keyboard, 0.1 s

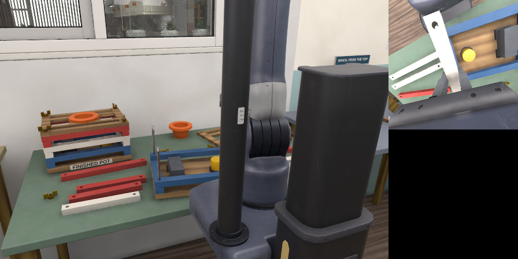R 147 357 1001, 0 100 -1, -98 0 -19, 27. Base. Camera 549, 0 34 94, 100 0 0

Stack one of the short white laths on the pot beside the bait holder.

> d1 f2 x27
